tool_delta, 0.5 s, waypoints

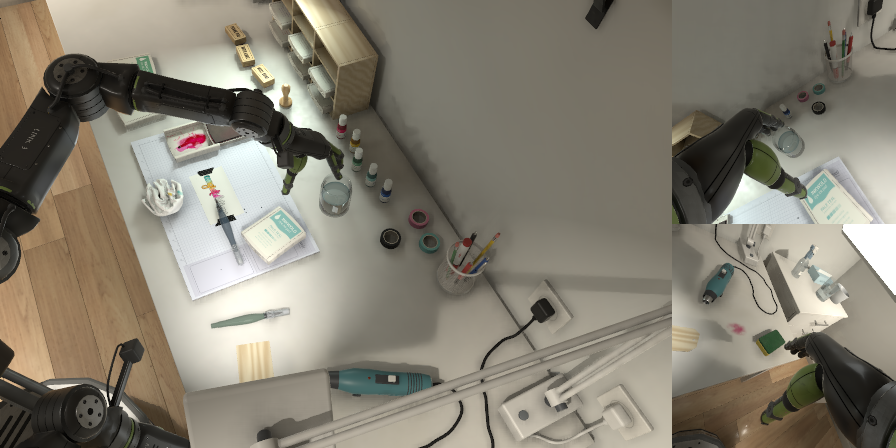R -150 926 143, 0 100 0, 95 0 -33, 96, tips 15 -12 123, 21 106 124, 4 106 125, -13 107 122, -28 104 102. L 35 948 675, 6 99 -14, -91 0 -42, 96, tips 15 10 124, 21 -102 125, 4 -105 125, -13 -105 122, -28 -103 103. Camera 1112, 7 85 52, 100 -9 0

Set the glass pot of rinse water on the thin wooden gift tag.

R500500500 L467430544504504479500t500500501i500499499l500500500
